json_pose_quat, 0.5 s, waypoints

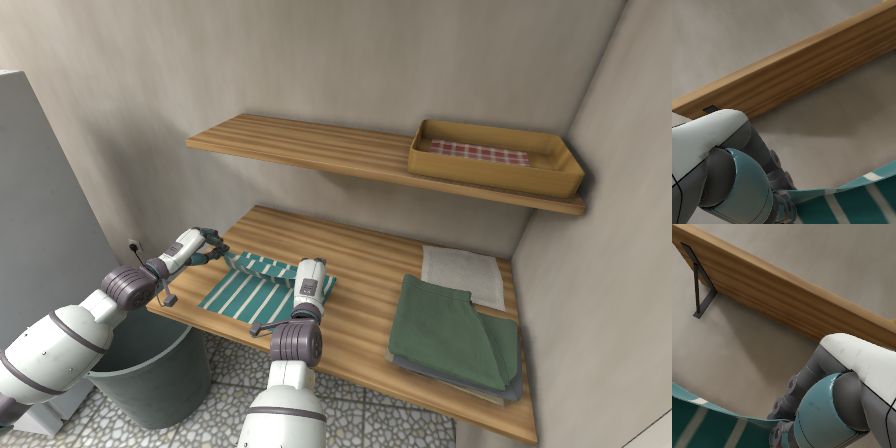R 815 -148 906, 76 17 -63, 63 4 77, 0, tips 22 47 154, 32 62 155, 6 61 155. L 817 147 907, 76 -19 -62, -63 5 -78, 0, tips 20 -49 154, 30 -64 155, 6 -63 154. Base. Camera 246 -394 1504, 78 26 -57, 33 -94 2
{"right": {"position": [0.815, -0.148, 0.906], "rotation": [0.251, 0.598, 0.676, 0.349], "gripper": 0.000, "thumb": [0.022, 0.047, 0.154], "index": [0.032, 0.062, 0.155], "middle": [0.006, 0.061, 0.155]}, "left": {"position": [0.817, 0.147, 0.907], "rotation": [0.248, -0.590, 0.681, -0.357], "gripper": 0.000, "thumb": [0.020, -0.049, 0.154], "index": [0.030, -0.064, 0.155], "middle": [0.006, -0.063, 0.154]}, "base": [0.000, 0.000, 0.000]}

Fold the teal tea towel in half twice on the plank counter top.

{"right": {"position": [0.856, -0.148, 0.951], "rotation": [0.245, 0.602, 0.678, 0.343], "thumb": [0.024, 0.068, 0.146], "index": [0.029, 0.048, 0.149], "middle": [0.007, 0.055, 0.152]}, "left": {"position": [0.857, 0.146, 0.954], "rotation": [0.242, -0.593, 0.683, -0.351], "thumb": [0.023, -0.072, 0.146], "index": [0.029, -0.048, 0.149], "middle": [0.006, -0.058, 0.152]}}
